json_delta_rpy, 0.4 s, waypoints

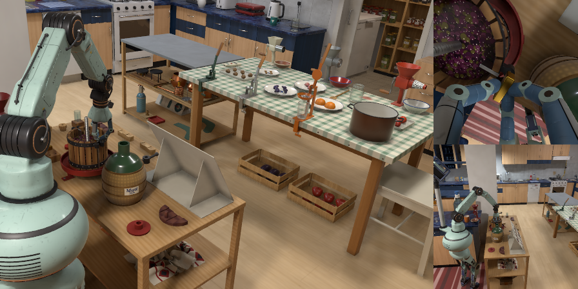R 509 -177 216, 8 6 -99, -83 -55 -10, 8, tips 0 -16 146, 7 7 143, -7 7 143. Base. Camera -1161 -283 1021, 87 -21 -44, -19 -98 8

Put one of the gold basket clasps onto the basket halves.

{"arm": {"position": {"x": 0.2, "y": -0.1, "z": -10.4}, "grip": 0.00, "thumb": {"thumb_x": 0.0, "thumb_y": 10.0, "thumb_z": -4.6}, "index": {"index_x": -4.7, "index_y": -6.0, "index_z": -4.0}, "middle": {"middle_x": 4.7, "middle_y": -6.1, "middle_z": -3.8}}}
